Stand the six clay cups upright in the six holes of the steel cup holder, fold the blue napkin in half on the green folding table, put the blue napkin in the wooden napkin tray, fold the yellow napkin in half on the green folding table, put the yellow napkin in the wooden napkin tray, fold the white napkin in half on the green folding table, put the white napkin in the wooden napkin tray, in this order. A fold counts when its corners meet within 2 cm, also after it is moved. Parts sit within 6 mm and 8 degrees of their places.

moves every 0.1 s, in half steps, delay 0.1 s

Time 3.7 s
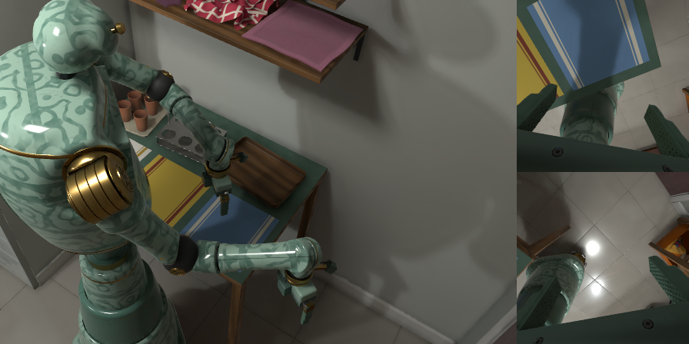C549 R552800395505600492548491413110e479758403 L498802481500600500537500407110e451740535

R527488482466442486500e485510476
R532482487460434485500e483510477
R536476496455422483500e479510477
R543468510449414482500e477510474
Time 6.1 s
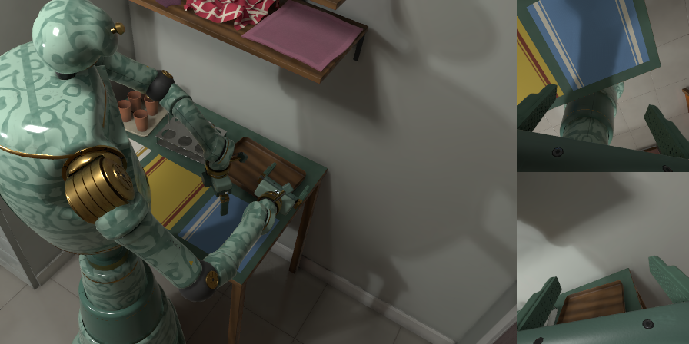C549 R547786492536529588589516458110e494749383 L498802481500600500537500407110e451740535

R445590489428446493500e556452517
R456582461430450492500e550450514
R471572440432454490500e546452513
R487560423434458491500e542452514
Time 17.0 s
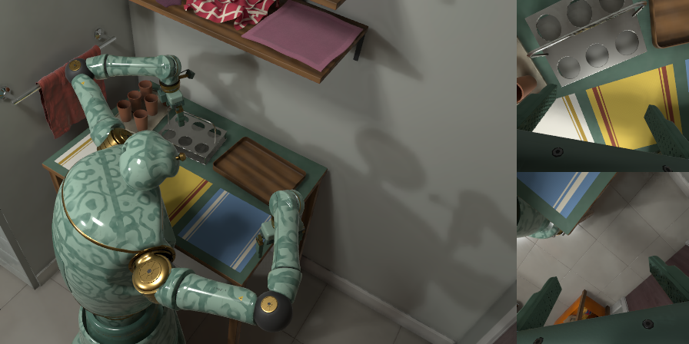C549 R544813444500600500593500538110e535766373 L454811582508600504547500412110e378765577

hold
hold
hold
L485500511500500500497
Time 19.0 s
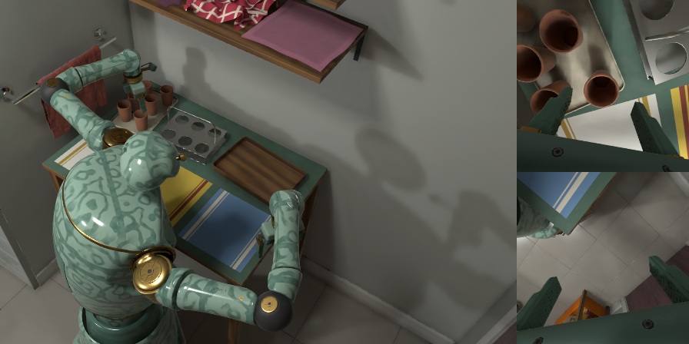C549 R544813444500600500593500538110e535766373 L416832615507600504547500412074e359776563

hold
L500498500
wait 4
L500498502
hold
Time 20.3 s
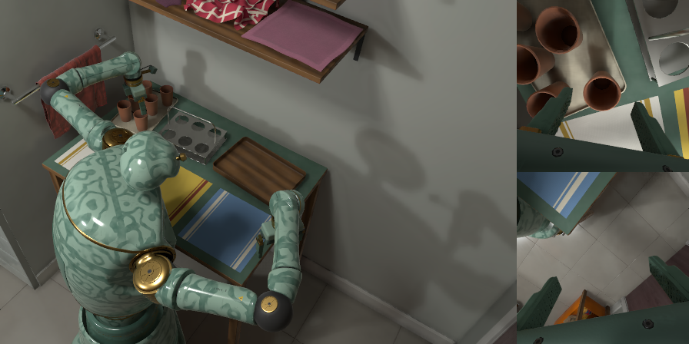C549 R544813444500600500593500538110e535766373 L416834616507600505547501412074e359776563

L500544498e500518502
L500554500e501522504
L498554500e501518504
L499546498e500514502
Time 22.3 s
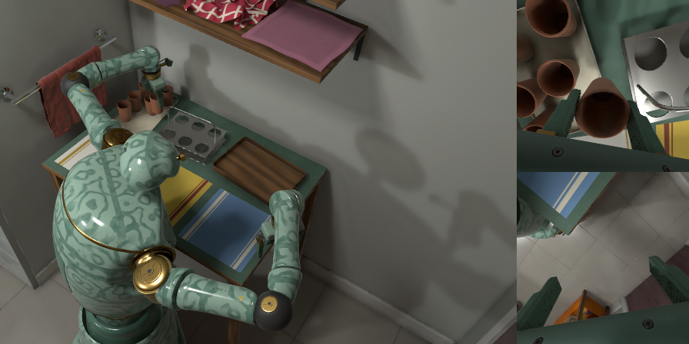C549 R544813444500600500593500538110e535766373 L433833627507600505560500420055e372778575

L600500513502476499500
L600500487502476499500
L593500462500478500500
L590498449500480500500
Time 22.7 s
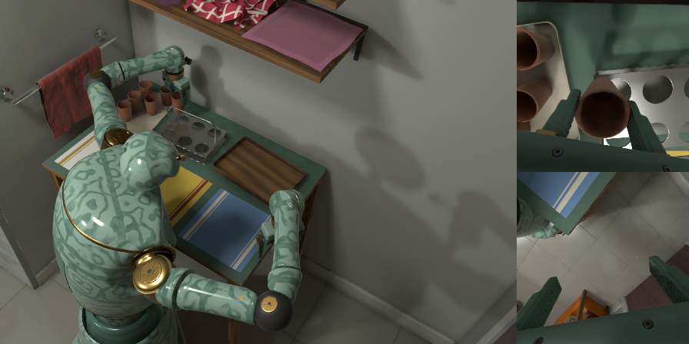C549 R544813444500600500593500538110e535766373 L454834627506600506573500432055e388782585

L587498444500480498500
L586500440500478498500
L584500442500480500500
L583498444500480500500
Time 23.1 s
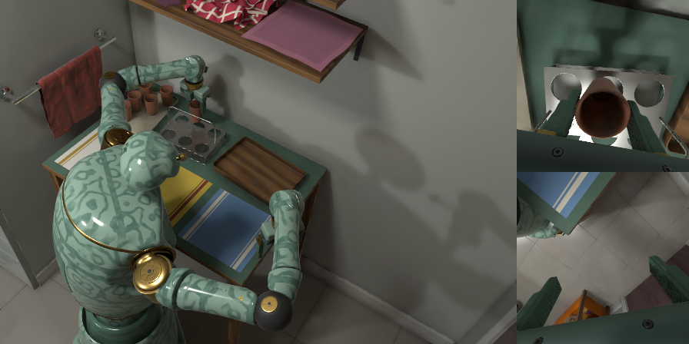C549 R544813444500600500593500538110e535766373 L473834615505600507583500444055e400786589

L576498448500482500500
L559498458500486498500
L542498471499490498500
L520498484
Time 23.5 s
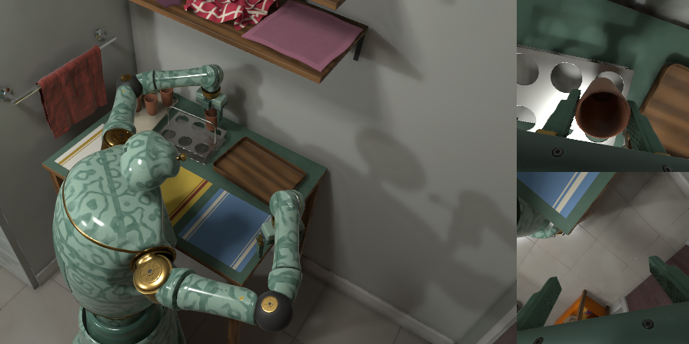C549 R545813444500600500593500538110e535766373 L488833605504600508589500454055e413790591

L505500495500498500500
L500498500
hold
L498502500
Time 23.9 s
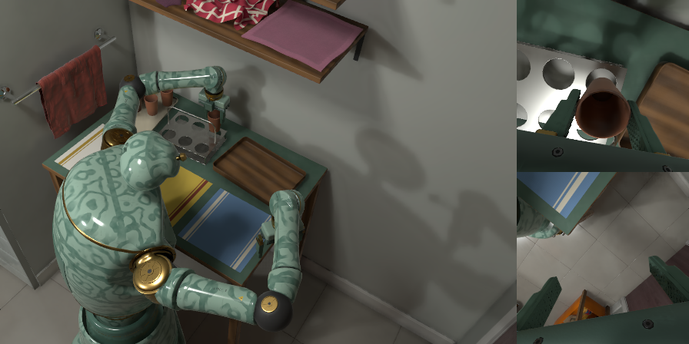C549 R544813444500600500593500538110e535766373 L490833604504600508589500455055e416790591

L498522501
L497542503500498500500
L498558501
L498560500
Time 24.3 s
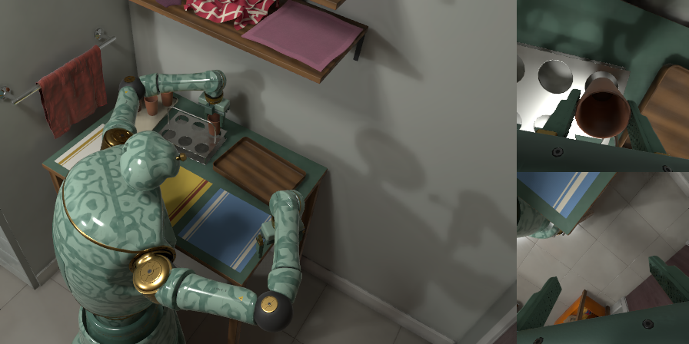C549 R544813444500600500593500538110e535766373 L489840604504600508590500456055e416791591

L498550500
L498534500
L498516500e500498500
Le502496500
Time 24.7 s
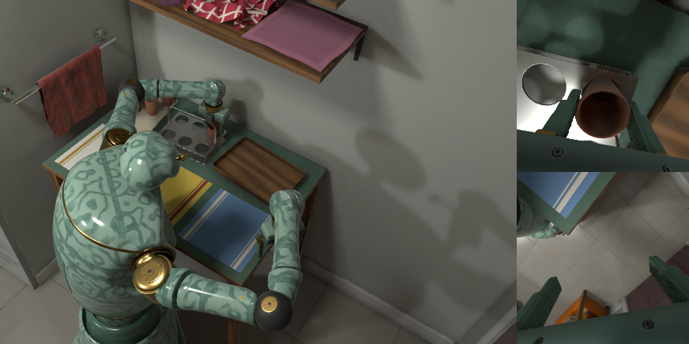C549 R544813444500600500593500538110e535766373 L489850604504600508590500456055e415794591

hold
hold
L500500500500500500510
hold
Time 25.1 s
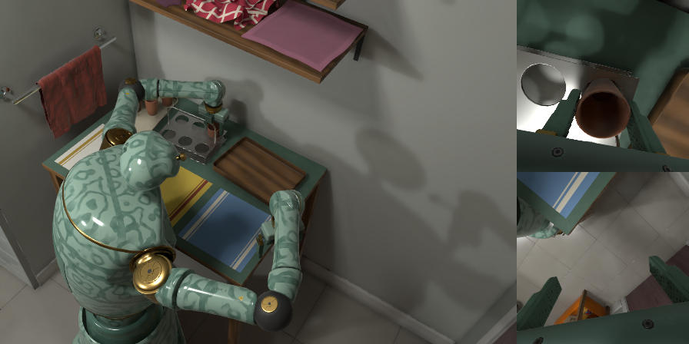C549 R544813444500600500593500538110e535766373 L489850604504600508590500456055e415794591

hold
hold
L498488500
L498468500
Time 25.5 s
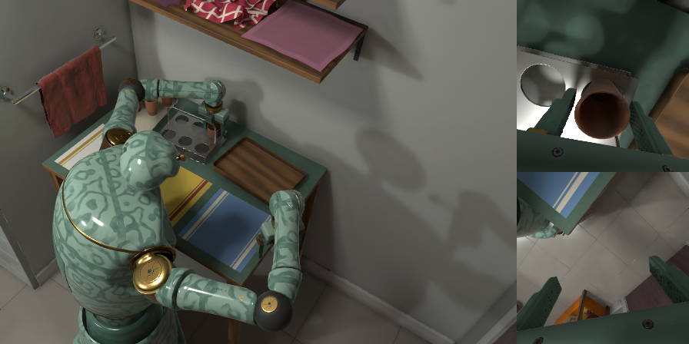C549 R544813444500600500593500538110e535766373 L489850604503600508590500456065e415794591

L491446504
L474430512
L451436525500500500503
L426460536
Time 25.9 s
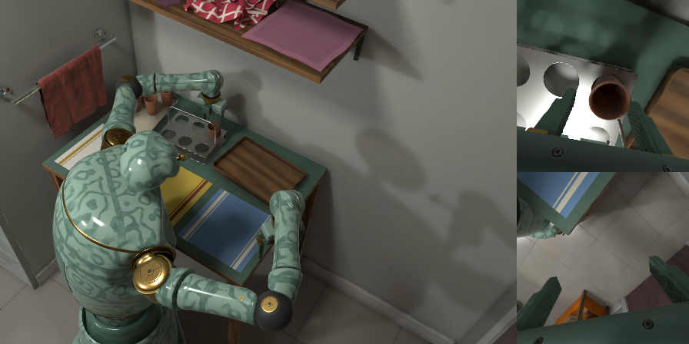C549 R545813444500600500593500538110e535766373 L486838606504600508590500456066e413791591

L409482544
L407492548
L407498548500502500504
L407500548
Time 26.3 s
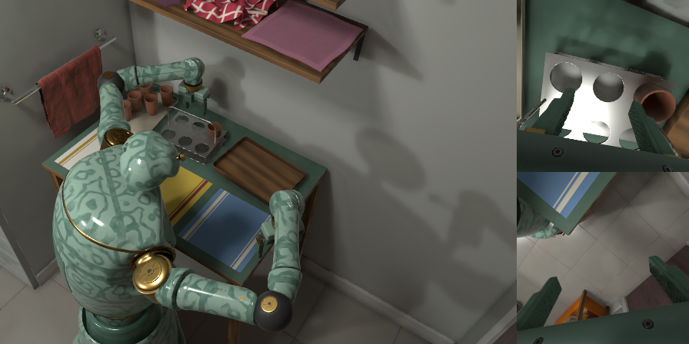C549 R544813444500600500593500538110e535766373 L467834616504600508590500456072e398786588

L405500545
L404498541e444482475
L401498534e443486470
L401498528e442486466
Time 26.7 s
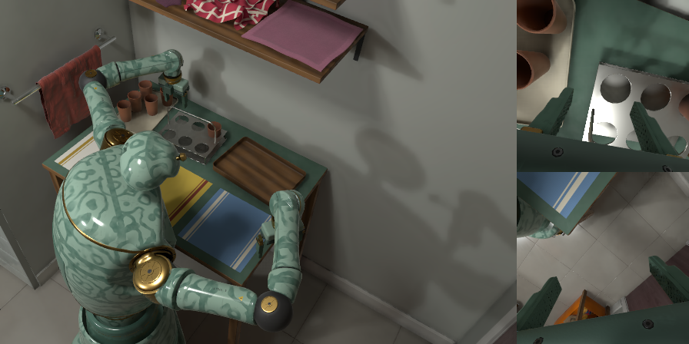C549 R544813444500600500593500538110e535766373 L447835626504600508589500455072e385781583

L397498517500500500503e441484461
L395498508e440488457
L395498500
L396500496
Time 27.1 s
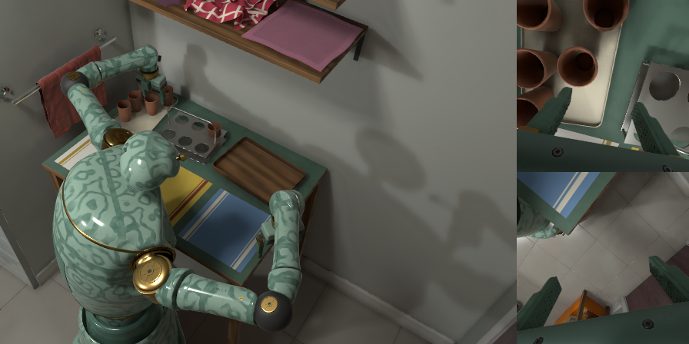C549 R544813444500600500593500538110e535766373 L425835629505600508589499455075e372778575

L398500497
L402498497e459500457
L415498496e466506463
L435498497e476506472
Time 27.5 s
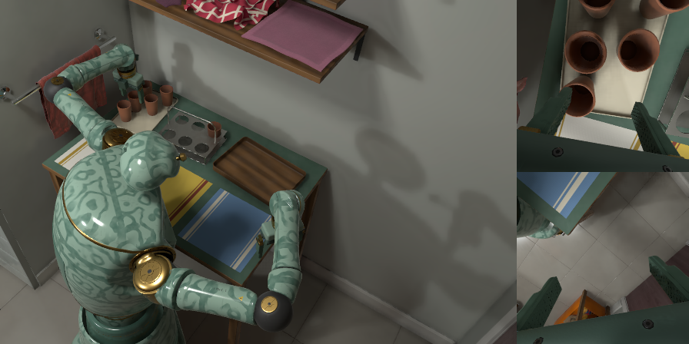C549 R544813444500600500593500538110e535766373 L404835629505600508589499455075e362776565

L462500497
L484500498
hold
hold
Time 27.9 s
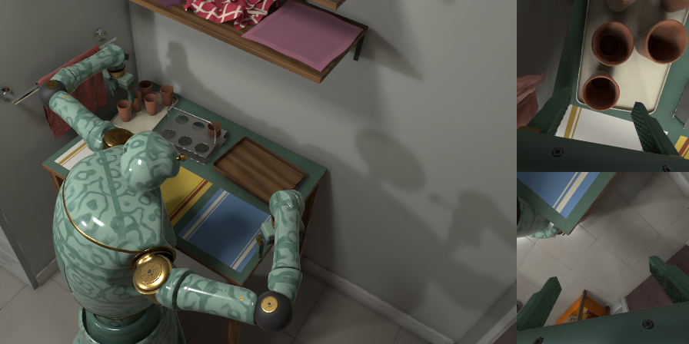C549 R544813444500600500593500538110e535766373 L397835628505600508589499455075e358777561

hold
L500516500
L500536500
L500550502
L498554500500502500500
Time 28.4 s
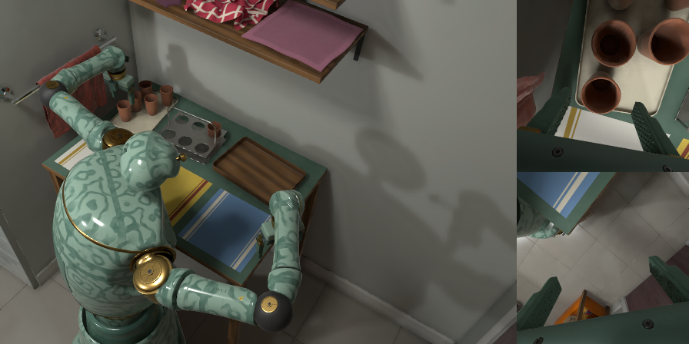C549 R544813444500600500593500538110e535766373 L397838628504600508589500455075e358778562

L498548500
L500538500502500500488e500518502
L500522500
L500508500500498500475
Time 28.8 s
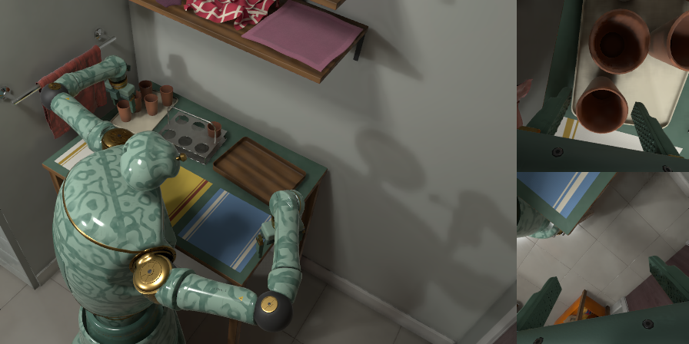C549 R544813444500600500593500538110e535766373 L397849629504600508589500455071e358781562

hold
L500498500500502500500
hold
hold
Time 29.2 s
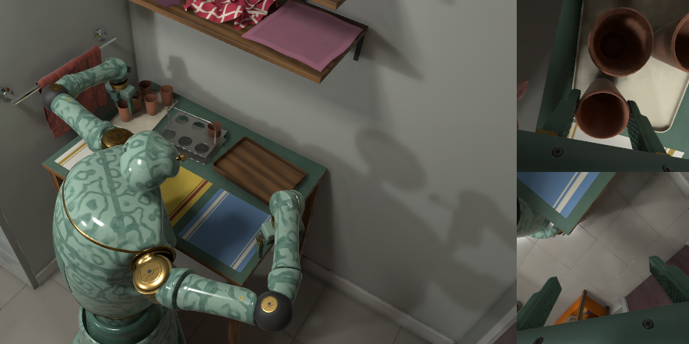C549 R544813444500600500593500538110e535766373 L397850629504600508589500455055e359782563

L499476498
L500450498
L502422499e499476496
L508406500e504472501
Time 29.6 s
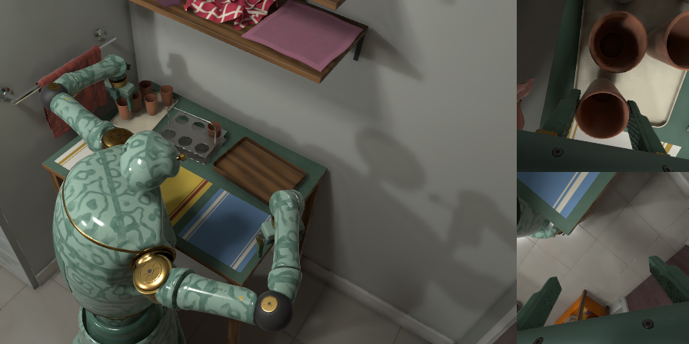C549 R544813444500600500593500538110e535766373 L397845629504600508589500454055e358780562

L535410500e514470511
L566426501e527474527
L592458503
L606484504500498500500
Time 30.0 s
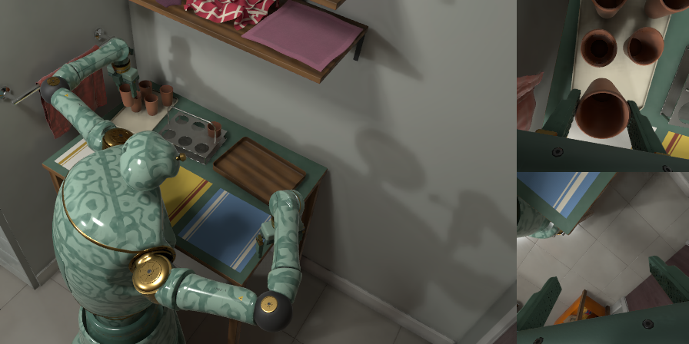C549 R544813444500600500593500538110e535766373 L404827629504600508589500454055e361774564

L612498504
L613500500e558514551
L612500494e560522549
L610498487e563524546
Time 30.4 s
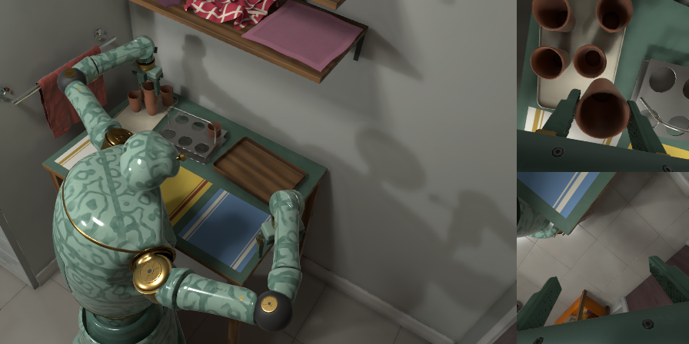C549 R544813444500600500593500538110e535766373 L427825629503600508589500455055e373774575

L608498476
L605500465
L602500458
L597502453500498500500
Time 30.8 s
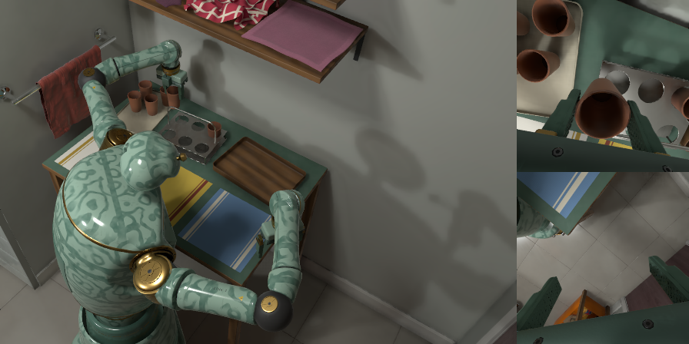C549 R544813444500600500593500538110e535766373 L451825624504600508589500455055e386779584

L591514454
L578528459
L547538474
L519540488
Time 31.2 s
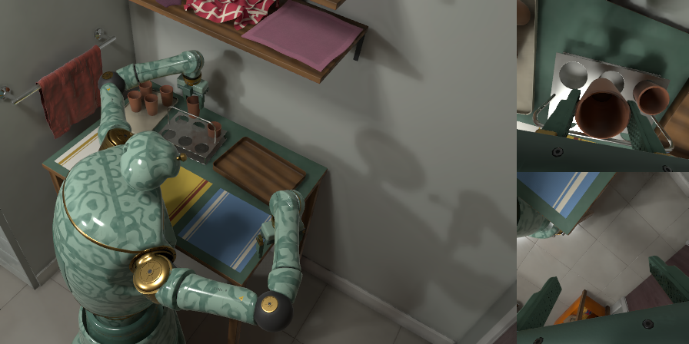C549 R545813444500600500593500538110e535766373 L470828615503600508590501456055e400787589

L503526497
hold
hold
hold
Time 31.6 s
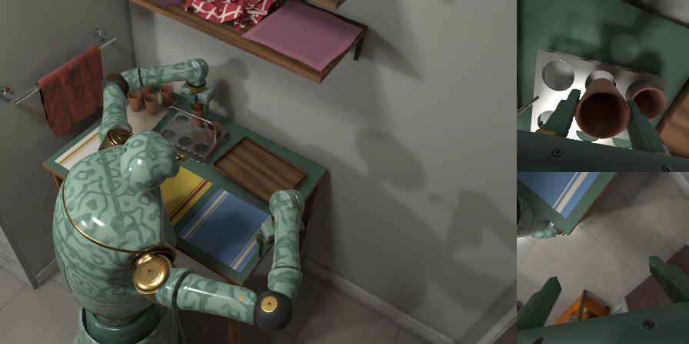C549 R544813444500600500593500538110e535766373 L473834613504600508590500456055e401788589

L498520501
L498544500
L499558498500500498500
L497560497
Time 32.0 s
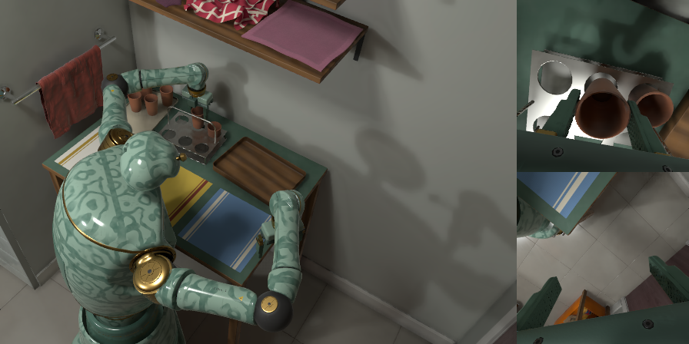C549 R544813444500600500593500538110e535766373 L473840613503600508590500456055e401788589

L496548499
L498532500
L500516500
hold
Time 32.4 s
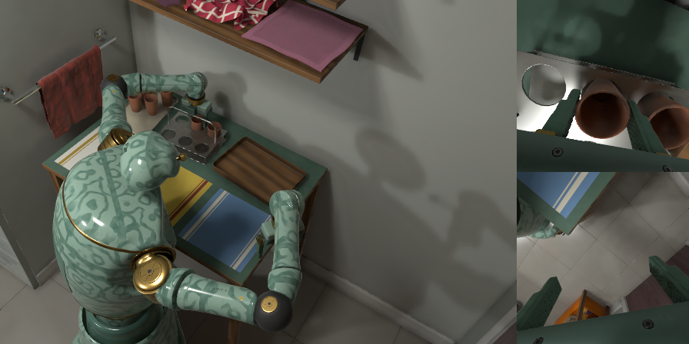C549 R544813444500600500593500538110e535766373 L472850613504600508590500456055e400789589

hold
hold
L499500498500502500510
hold
hold
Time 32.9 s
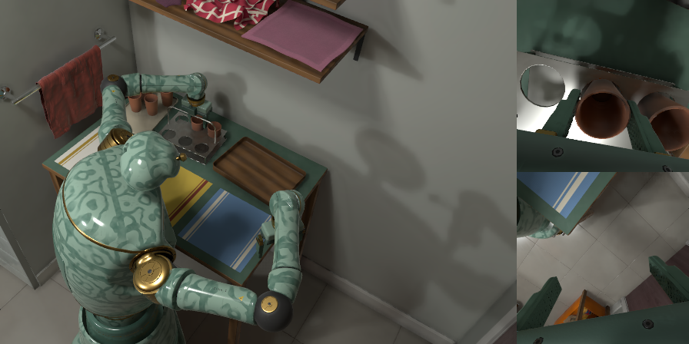C549 R544813444500600500593500538110e535766373 L472850613504600508590500456055e400789589

L500498500
L500486500
L500466500
L488444507500502500500
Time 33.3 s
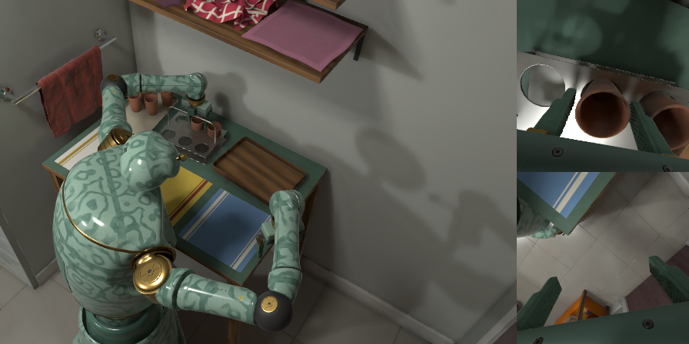C549 R544813444500600500593500538110e535766373 L472849613504600508589500455065e400789589

L469428517500508500500
L444436530500516500503
L421462539500524502500
L407484548500528502500e440464476
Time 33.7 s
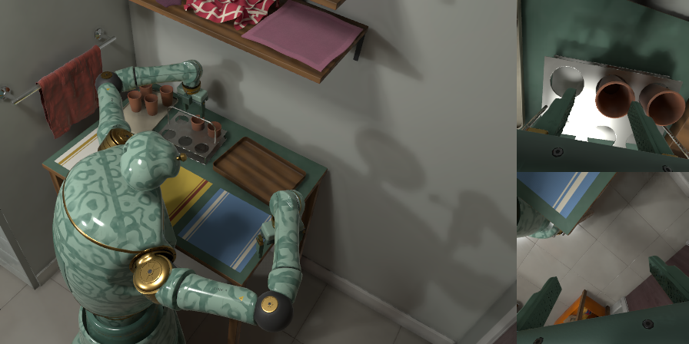C549 R545813444500600500593500538110e535766373 L466836617505600508586500450068e395784587

L404494551498530500500
L404498551498530500504
L404500549500530502500
L404500549501530502500
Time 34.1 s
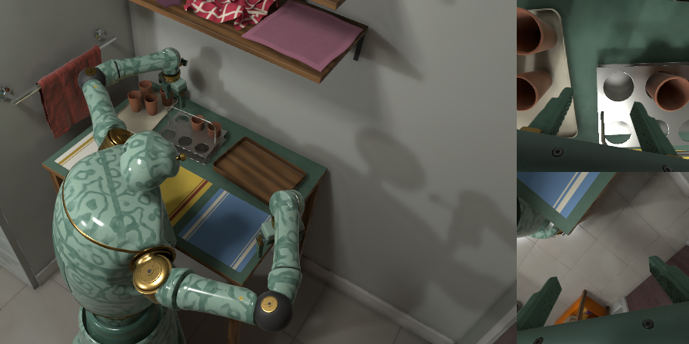C549 R544813444500600500593500538110e535766373 L446834627507600506574499432072e384777582

L407498548500528500500
L420498543500524500500
L441498531500520500500
L463500518501512502503
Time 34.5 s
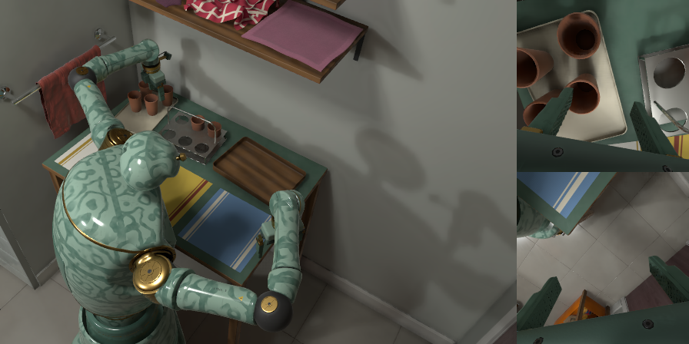C549 R544813444500600500593500538110e535766373 L427834638508600504559499419072e378775579

hold
L496498501
L500498500500500500500
hold
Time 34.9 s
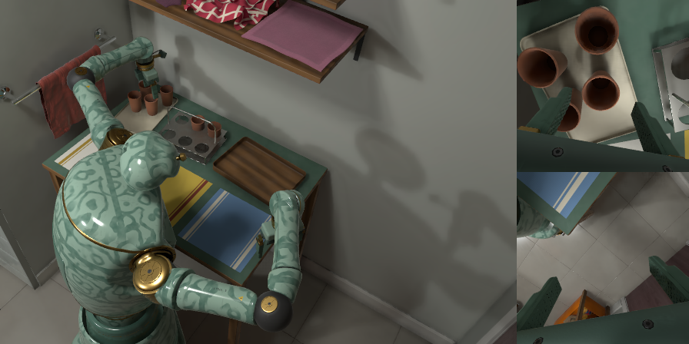C549 R544813444500600500593500538110e535766373 L423834640507600504554500416075e377775578

hold
hold
L500518500
L500536500
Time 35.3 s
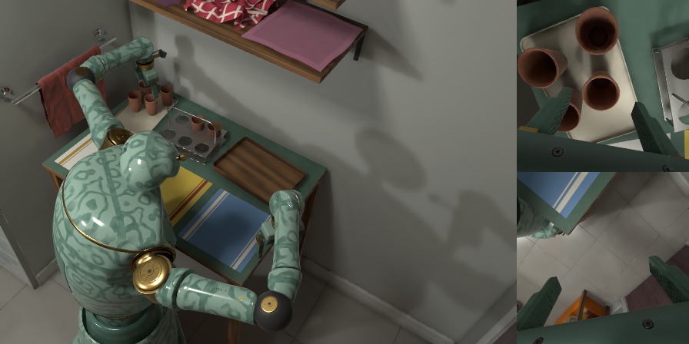C549 R544813444500600500593500538110e535766373 L423835640507600504554500416075e377775578

L500550500e501514502
L498554500
L498548500
L498540500500500500488
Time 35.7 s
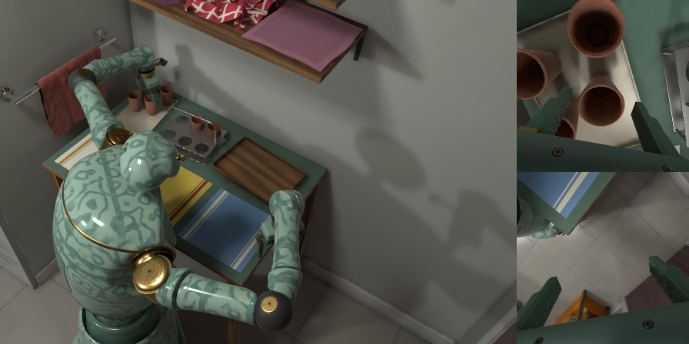C549 R544813444500600500593500538110e535766373 L423846640507600504554500416075e378777579

L500522500
L500508498500498500478
hold
L498498500500502500500
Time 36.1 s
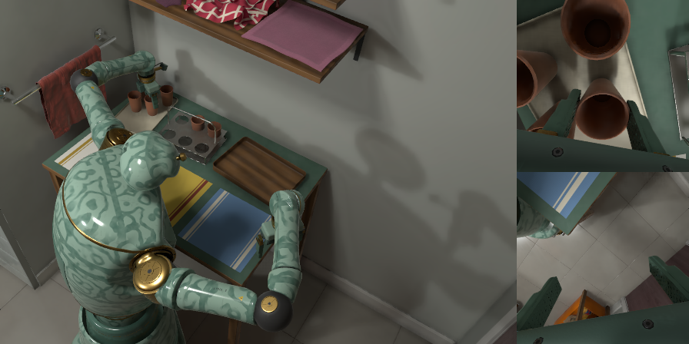C549 R544813444500600500593500538110e535766373 L423850640507600504555500416054e379778580

hold
L500498500
hold
hold
L500476500
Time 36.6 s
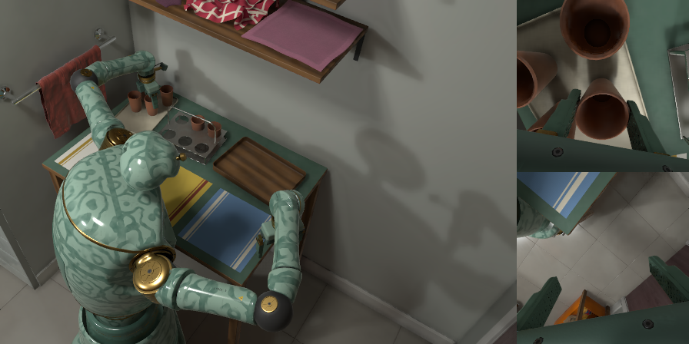C549 R544813444500600500593500538110e535766373 L423850640507600504554500416054e379778580

L503452497500498500500
L515432487500492500500
L534426479500484500500
L557446468500474500500
